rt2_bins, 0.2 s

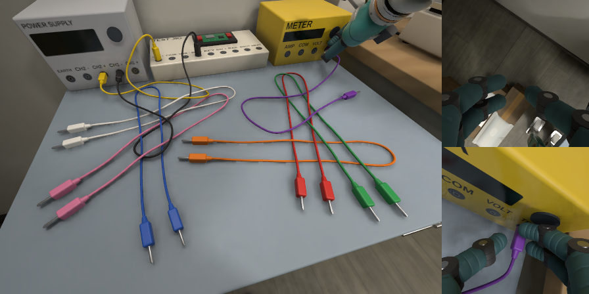R 556 -402 41, 66 -20 -73, 32 -80 51, 15, tips 0 -17 145, 12 11 145, -12 18 147. L 449 424 239, 13 31 -94, 53 -82 -20, 18, tips 0 18 146, 12 -18 147, -12 -17 147. Base. Head -15 52. Camera 180 -19 237, 59 -15 -79, -25 -97 0

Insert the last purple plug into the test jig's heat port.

0 128 128 128 128 128 128 214 128 128 128 128 132 129 128 128 128 128 128 128 128 128 128 218 128 128 128 128 128 128 128 128 128 128 128 128 128 128
